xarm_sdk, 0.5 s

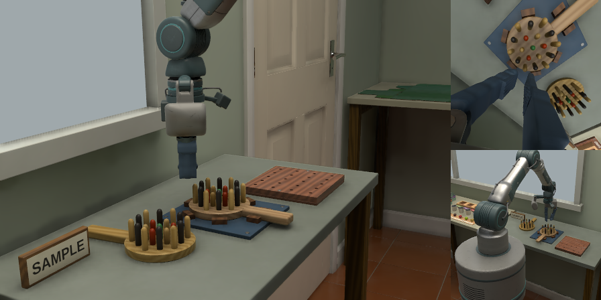R 682 -48 909, 0 1 -100, -44 90 1, 17. Base. Camera 235 839 1200, 37 -90 -25, -93 -38 -2
arm.set_servo_cartesian([681.9, -48.4, 909.2, 179.6, 0.3, -153.9])
arm.set_gripper_position(158)
base.move(0.0, 0.0, 0.0)

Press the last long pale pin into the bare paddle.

arm.set_servo_cartesian([691.7, -90.1, 945.4, 179.8, 0.1, -153.9])
arm.set_gripper_position(373)
base.move(0.2, 0.0, 0.0)
